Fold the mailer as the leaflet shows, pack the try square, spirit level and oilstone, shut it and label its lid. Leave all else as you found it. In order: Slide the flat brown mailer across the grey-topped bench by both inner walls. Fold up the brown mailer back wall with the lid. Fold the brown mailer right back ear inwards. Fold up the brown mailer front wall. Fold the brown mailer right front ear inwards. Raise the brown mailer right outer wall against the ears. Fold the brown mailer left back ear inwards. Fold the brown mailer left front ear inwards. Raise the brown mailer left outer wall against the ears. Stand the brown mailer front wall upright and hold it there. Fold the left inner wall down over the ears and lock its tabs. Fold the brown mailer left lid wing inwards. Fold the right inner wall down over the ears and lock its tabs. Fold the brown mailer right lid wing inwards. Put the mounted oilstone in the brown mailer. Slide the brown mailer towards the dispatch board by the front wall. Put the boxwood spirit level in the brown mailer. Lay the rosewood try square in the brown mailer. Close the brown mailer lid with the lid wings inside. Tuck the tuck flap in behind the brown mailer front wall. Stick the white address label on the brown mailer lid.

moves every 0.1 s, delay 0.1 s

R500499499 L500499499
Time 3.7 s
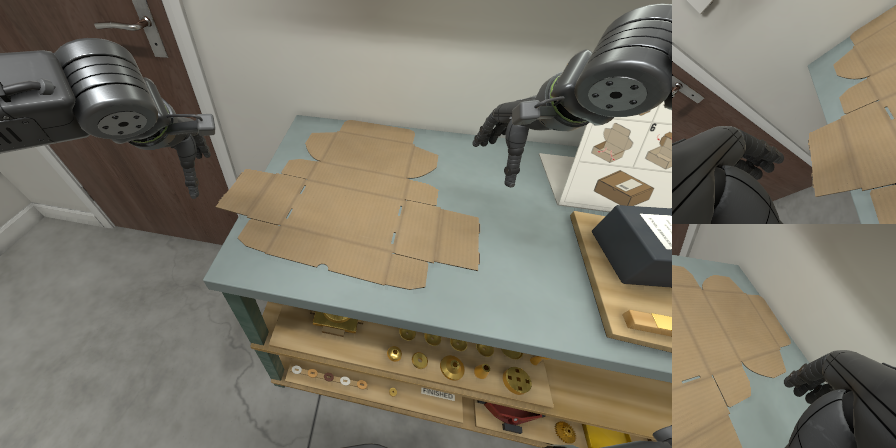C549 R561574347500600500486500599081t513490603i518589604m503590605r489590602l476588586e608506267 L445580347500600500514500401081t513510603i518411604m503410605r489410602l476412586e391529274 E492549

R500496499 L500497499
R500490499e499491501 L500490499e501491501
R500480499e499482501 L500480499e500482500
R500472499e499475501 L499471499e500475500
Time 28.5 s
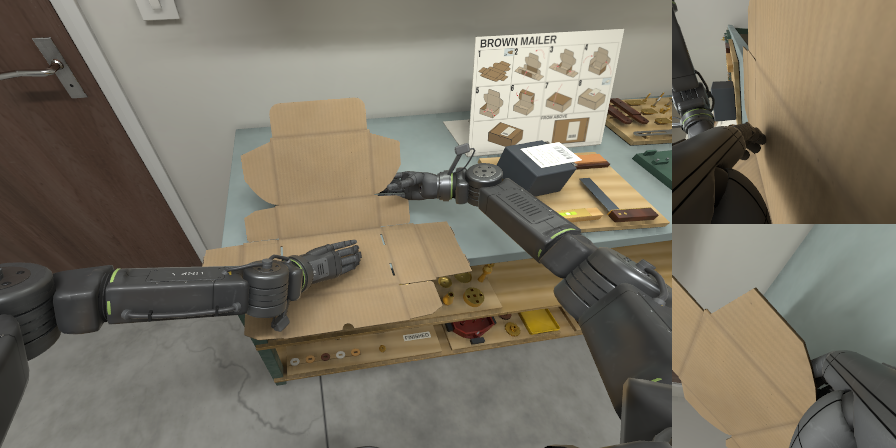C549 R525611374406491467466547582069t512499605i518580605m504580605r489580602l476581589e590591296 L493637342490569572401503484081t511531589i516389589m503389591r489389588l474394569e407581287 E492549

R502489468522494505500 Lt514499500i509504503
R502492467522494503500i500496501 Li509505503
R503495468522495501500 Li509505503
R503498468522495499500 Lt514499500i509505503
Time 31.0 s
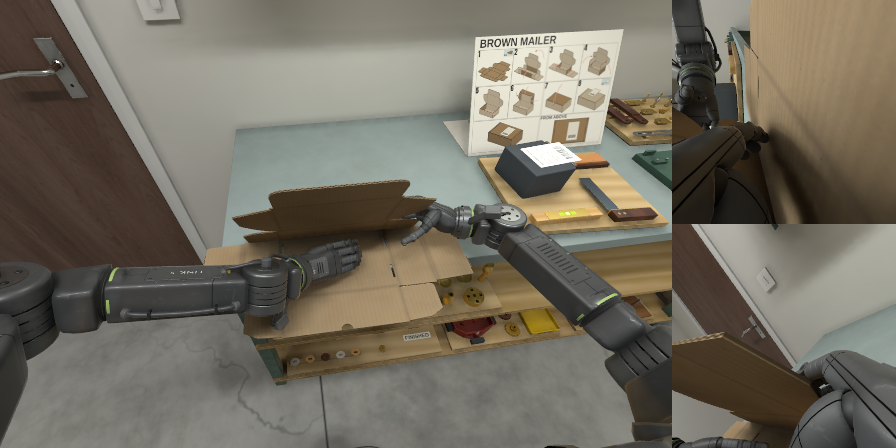C549 R528611351411513457456495589069t512499605i517580606m504580605r489581602l476580590e600600279 L494636342491569572401504485081t512532588i518389589m503389591r489389588l474394569e407581287 E492549

R496489530476502502500
R496493531476503502500 Li505509505
R496497532476505501500l500501499 Li505509506
R499501533477507500500l501499500
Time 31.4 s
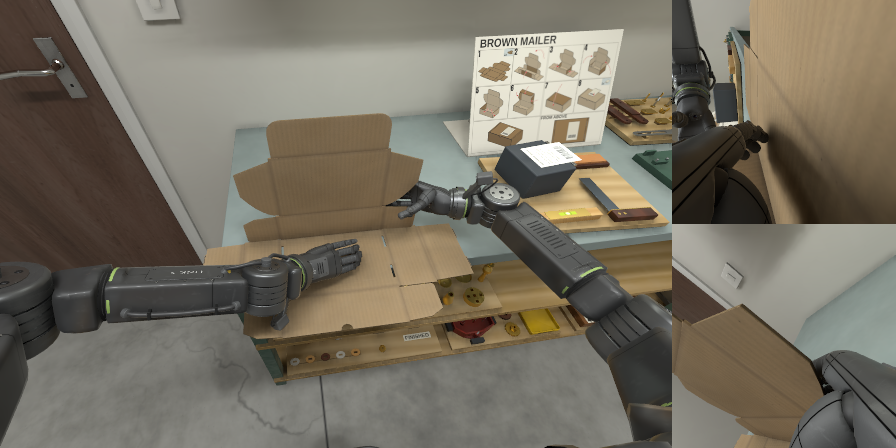C549 R527608363409496458459523588069t512499605i517580606m504580605r489581602l476582589e596597288 L494636342491569572401503485081t512532588i518389589m503389591r489389588l474394569e407581287 E492549

R505504532478510499500e492489517
R510507529480512497500m500499500r500499500l501500500e498488512
R514510523482512494500t501509501i500496501m500497500
R515514516485511489500t501519501i500491501m500495500r500495500l500499501 L498507500496499499500i505510507
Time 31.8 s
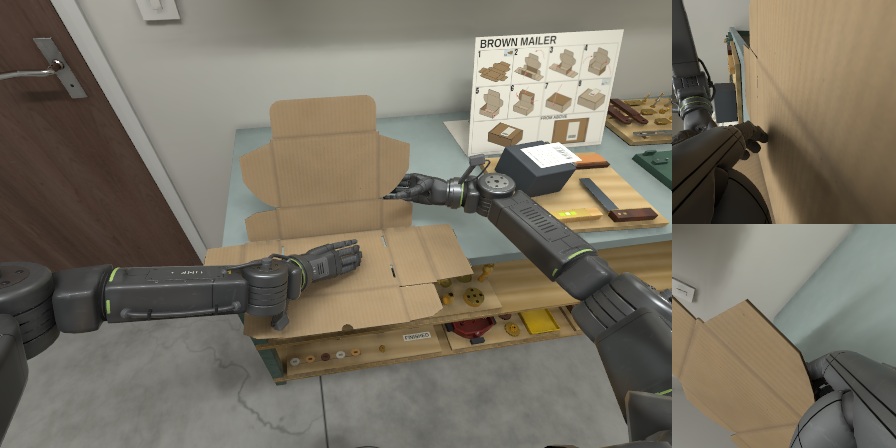C549 R530610372405491470469542585066t512501605i517579606m504579605r489580602l477580590e594593292 L494636342491569572401503485081t512532588i518389589m503389591r489389588l474394569e407581287 E492549

R514517509487508484500t500499499i500500499m500498500r500497500 L498507501489499498500
R513518504489505480500t500497499i500501499m500496500r500494500l500496501 L498507501482499498500
R511519501489503479500t500495499i500500499l500497501 L498507501478498497500
R510519500489503478500t500501499i500496500m500495500r500495500l500495501 L498507502477498497500t515496502
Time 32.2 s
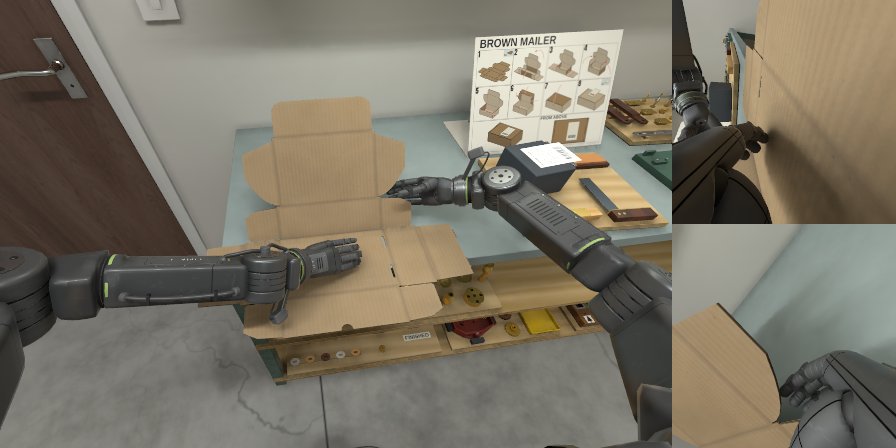C549 R534617374403510478488560579057t513505605i517576605m504574605r490574602l477576591e598588293 L494637342493582557401503484081t513532588i518389589m503389591r489389588l474394569e408574291 E492549

R510519500490503478500t500503500i500495500m500496500r500496500 L498507502477498497500
R508515499492503482500t500504500i500495500 L498507501477499497500
R506509500495502489500t500508500i500496500m500498500 L498508501477499497500i504511507
Rt500501500i500499500e500496502 L497508501477499497500t513496502e529459517
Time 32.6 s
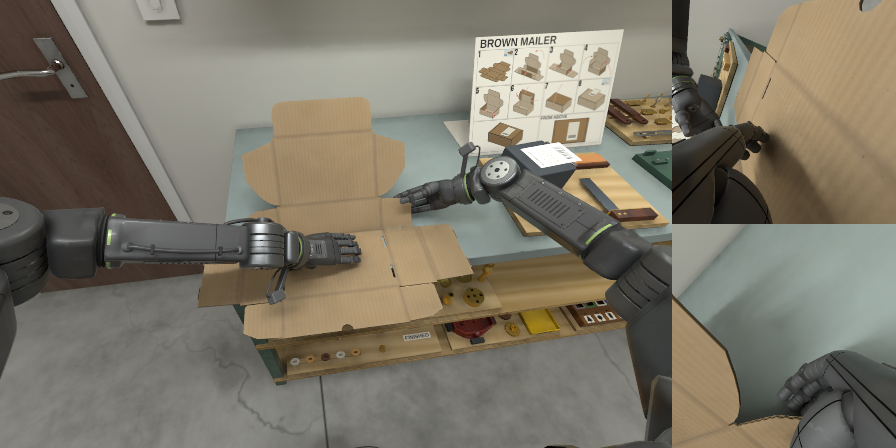C549 R537623374406525479502568573049t513509605i517570605m504570605r490571602l477572592e600583295 L494637342496593536401502484081t514532588i518389589m503389591r489389588l474394569e414560297 E492549

Rt500508500i500495500m500497500 L497507503479498497500e522479511
Rt500498500i501500500m499500500 L497507504481497497500t512496502e508506503
R498499499i500501500m500501500 L498508503480498497500t510496502i503511507e501529499
Ri500502500 L498508500480499497500e501533498
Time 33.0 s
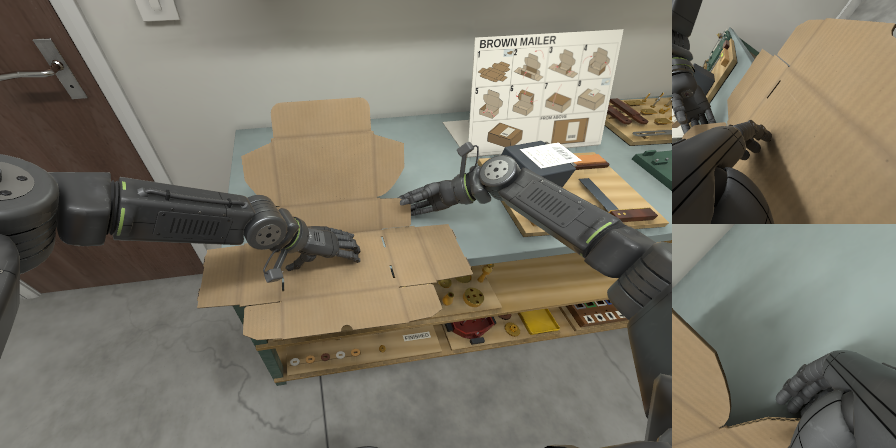C549 R537623374406526479503568573046t513511605i518569605m503569605r490570602l477572592e600582295 L493637343499599514402501483081t518532588i523390590m504388590r489389588l474394569e418557299 E492549

L498508499485499498500t506495503i500511507
L499508498492499499500t504495503i499510506
Lt503496503i498509505
Lt502496503i496509505m499502502
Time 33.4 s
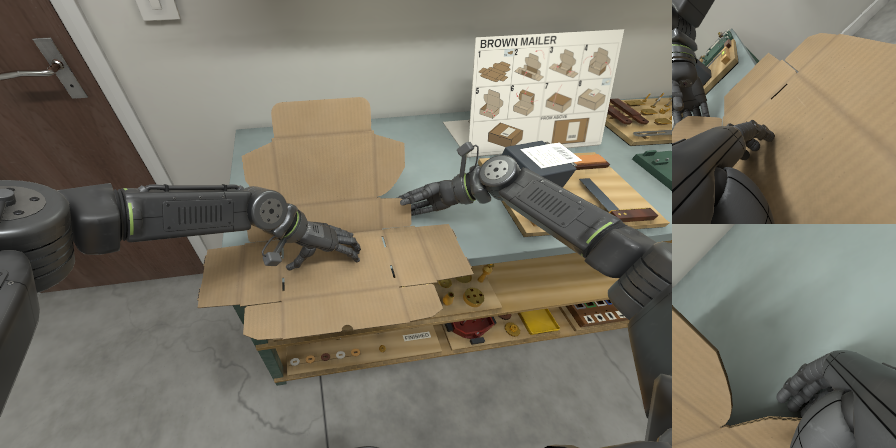C549 R537623374406526479503568573048t513509605i518570605m504570605r490570602l477572592e600582295 L494638342502600501402502483081t518532588i523392591m504388590r489389588l474394569e418562298 E492549

Lt501495503i496508505
Lt501495503i496508504m499503502
Lt500495503i495507504
R499500500 Lt501495504i495507504m500503503
R499500501 Lt499495504i494506504
Lt499495504m500504503
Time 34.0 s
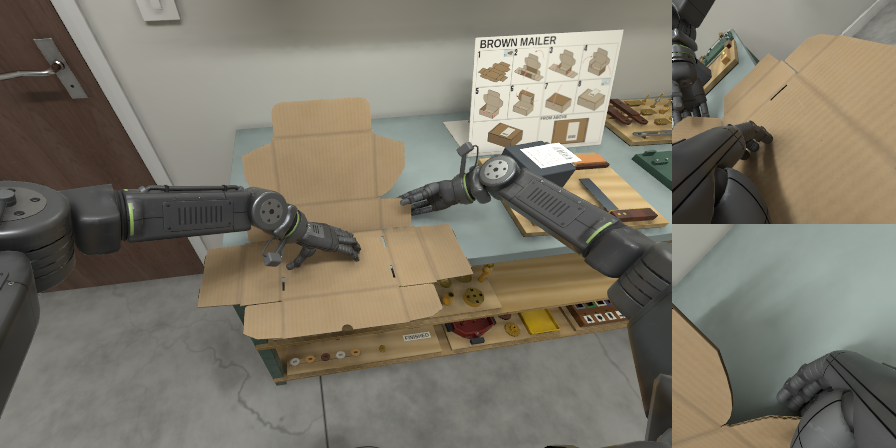C549 R537623374406526479503568573048t513509605i518570605m504570605r490570602l477572592e600582295 L494638342502600501402502482081t516532588i520392591m503388590r489389588l474394569e418562298 E492549

Li494505503m500504503
Lt499495504i494505503m500505503
Lt498495505
Lm501505504
Lt497495505i496504502
R500498493499501500500 Lt497495505m501506504
R502494481497503500500 Lt496495504i496503501
